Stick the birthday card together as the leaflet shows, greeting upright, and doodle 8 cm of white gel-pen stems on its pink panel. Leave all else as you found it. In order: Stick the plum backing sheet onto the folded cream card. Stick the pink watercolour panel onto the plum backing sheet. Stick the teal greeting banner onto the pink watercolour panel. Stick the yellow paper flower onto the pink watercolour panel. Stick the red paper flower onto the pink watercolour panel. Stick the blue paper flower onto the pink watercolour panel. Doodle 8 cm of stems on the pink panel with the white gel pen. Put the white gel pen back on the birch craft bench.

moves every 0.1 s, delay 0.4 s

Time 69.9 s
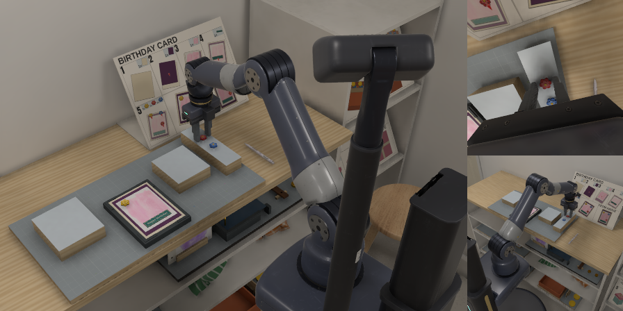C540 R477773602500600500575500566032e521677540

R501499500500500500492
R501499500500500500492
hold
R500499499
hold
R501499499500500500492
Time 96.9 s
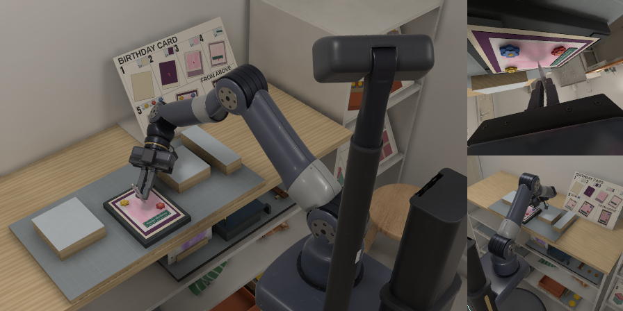C540 R441766529475555420596501471008e505683532

R500501499
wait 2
R500500503
R499500506
R499501507
R499501507
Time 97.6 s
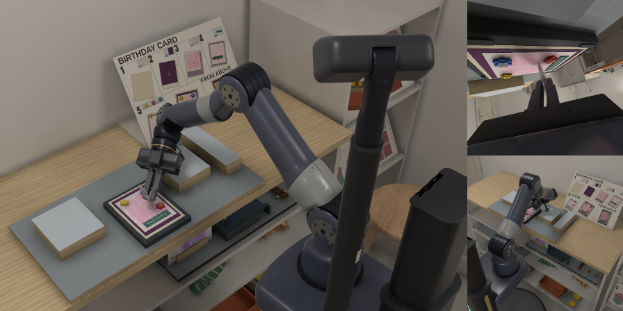C540 R444768529476555420596500471008e506682532

R498501508
R498501508
R498501507
R497501507
R497501507
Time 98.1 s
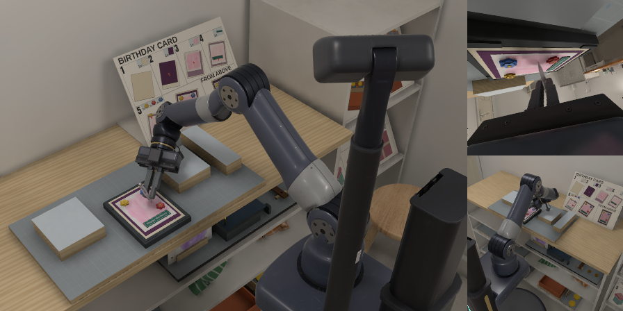C540 R443768532476554419596500471008e506684534

R496501507
R496501506
R496501506
hold
hold
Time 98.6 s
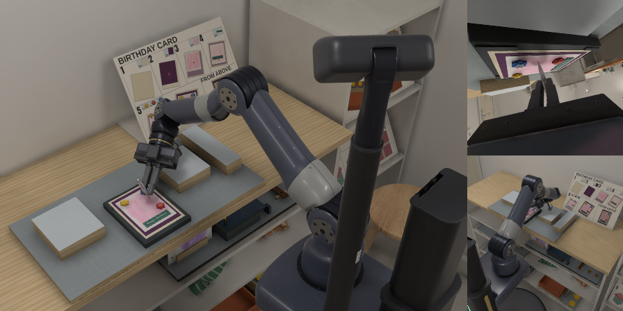C540 R442768535476554419596500471008e505686536

hold
R500493500
R503486502
R516482512506496501500
R530484523512491503500
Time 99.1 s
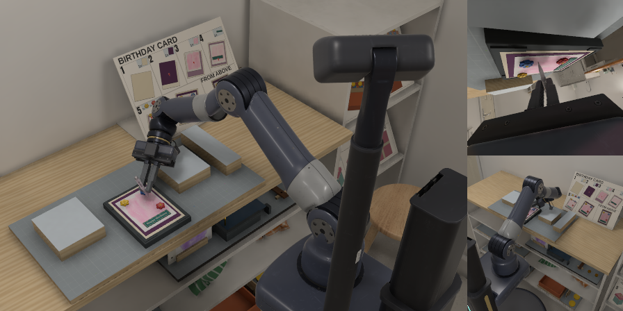C540 R440768538476554419596500471008e505688537

R538488529515488503500
R540494531515488503500
R540499533515488503500
R541502533515488503500
R541504533515488502500
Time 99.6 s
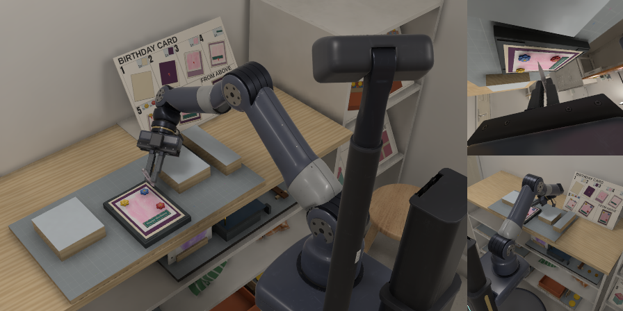C540 R446762543479561423597505477008e509683536

R540504533515488502500
R541504534515488503500
R541504535515489503500
R540504534516489503500
R539504534516488503500
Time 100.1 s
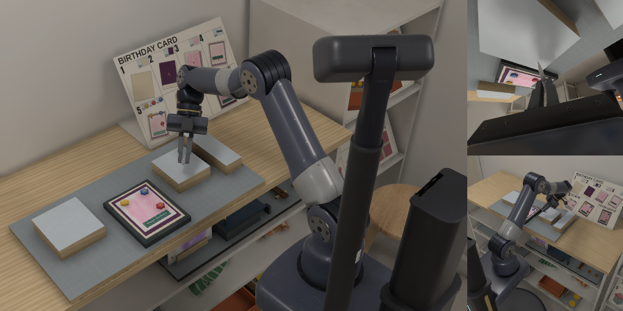C540 R470762562491581442599514504008e521675537

R539503534515488503500
R539503535515488503500
R539504534516489503500
R537506532516489502500
R531511528515488502500
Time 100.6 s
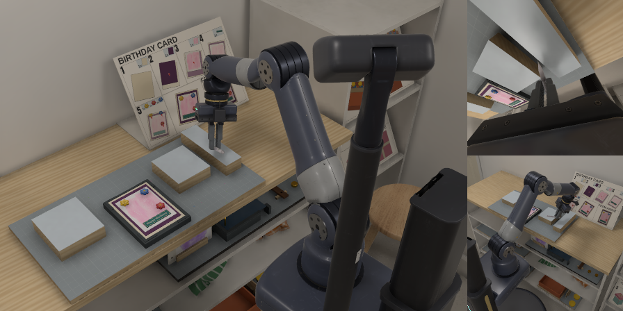C540 R491764581496594465594515529008e531669536

R525516524515488503500
R521523519515489503500
R517527515515489503500
R511530510511492502500
R506529506507495502500
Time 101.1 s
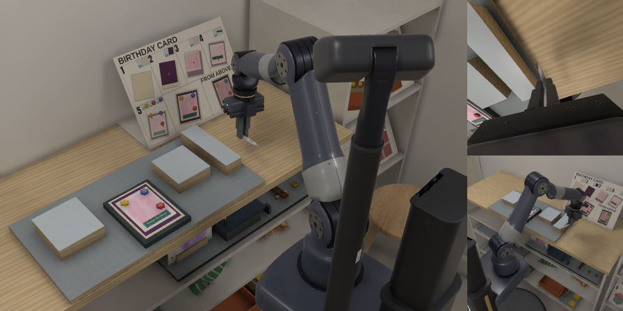C540 R508768597496599488586510550008e538667536

R503519503
hold
R500500499501500500500
R500499499
hold
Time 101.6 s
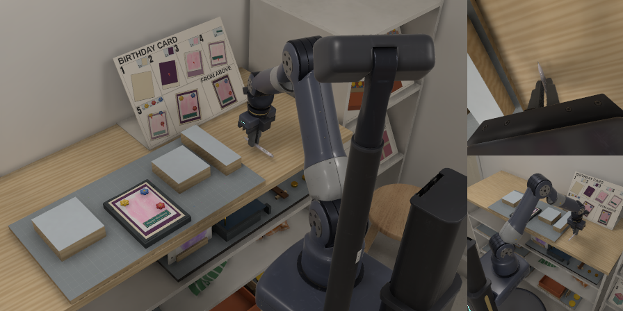C540 R516782604491599509576501565008e541668539

hold
hold
hold
R500500499
hold
hold
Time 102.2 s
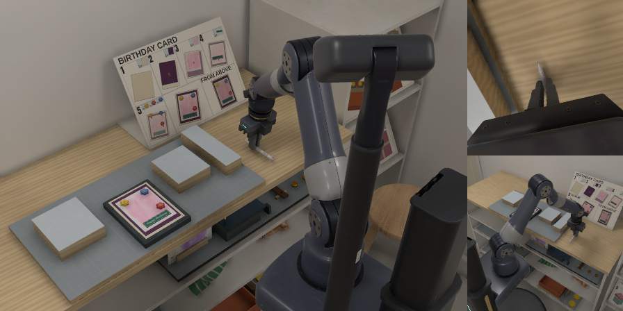C540 R516784604491599511576500565008e541668539

hold
R500503499
R501507499
R501508499
R501505500500500500520
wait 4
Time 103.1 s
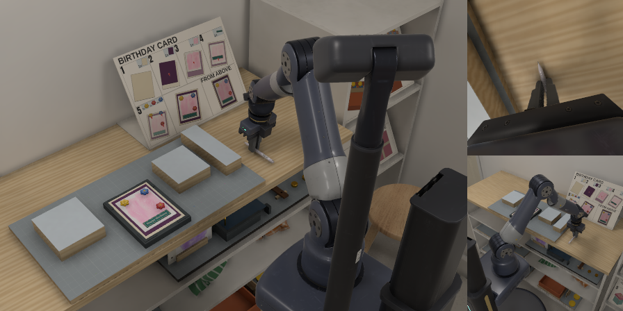C540 R516787604491599511576500565008e541670541

R500500499
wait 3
R500488500
R501476499500500500540
R503464496500500500540
R506457494500500500540
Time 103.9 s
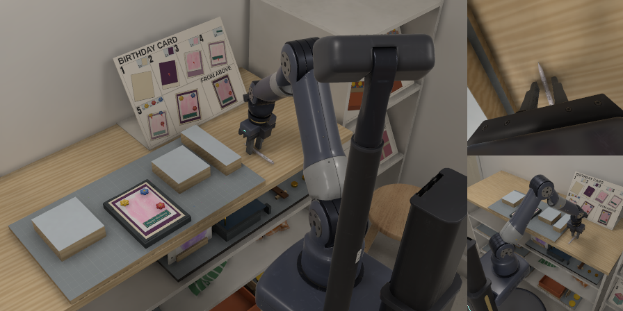C540 R516787604491599510576500565028e541670541

R507453493500500500540
R507452492500500500540
R506452492500500500540
R506456492499500500540
R504473495499500500533
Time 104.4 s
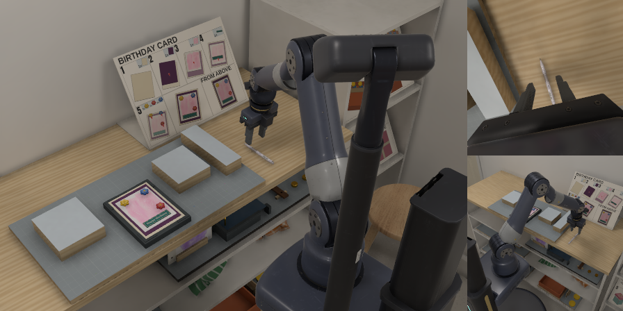C540 R518771603491599511576500566054e545661530

hold
hold
hold
hold
hold
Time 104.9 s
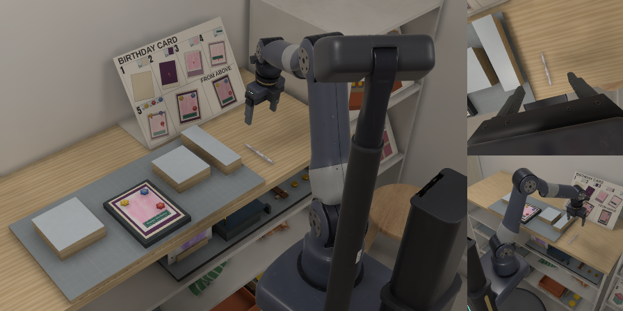C540 R520751599491599510575500566099e548656521

hold
hold
hold
hold
hold
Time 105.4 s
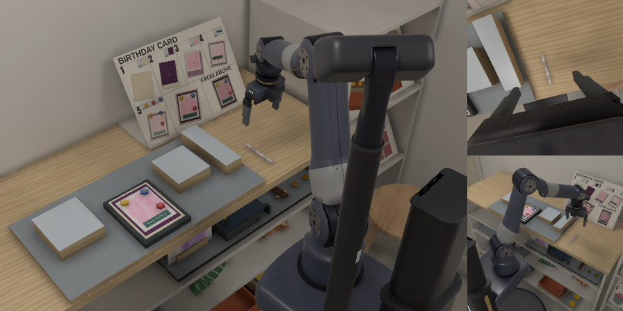C540 R520751600491599510576500566109e548656521

hold
hold
hold
hold
hold
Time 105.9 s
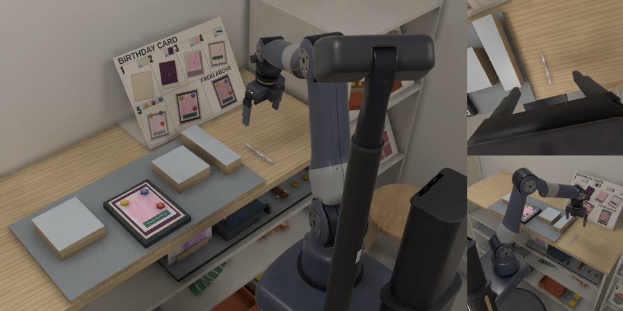C540 R520751600491599510576500566109e548656521

done
